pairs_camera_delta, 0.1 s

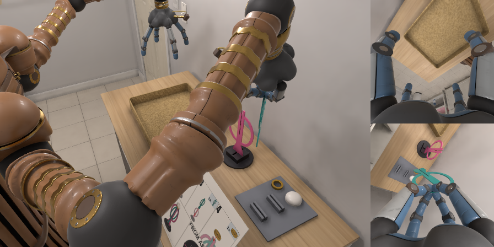R 213 -88 718, 24 37 90, 86 -50 -2, 3, tips 0 -10 178, 10 0 178, -1 12 178, -11 2 178. L -93 -361 1265, 4 77 63, 46 55 -70, 195, tips 0 110 179, 110 0 179, 0 -110 179, -110 0 179. Base. Camera 1672, -4 -77 -63

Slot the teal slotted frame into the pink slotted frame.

R: position x=-9 y=-36 z=+22 rotation rx=+0.8 ry=+6.8 rz=+5.9 grip=-3 thumb thumb_x=+0 thumb_y=+29 thumb_z=-21 index index_x=-38 index_y=+2 index_z=-32 middle middle_x=+2 middle_y=-40 middle_z=-33 ring ring_x=+40 ring_y=-5 ring_z=-33 | L: position x=+0 y=+0 z=+0 rotation rx=+0.0 ry=+0.1 rz=-0.1 | base forward=+0 left=+0 turn_left=+0.0
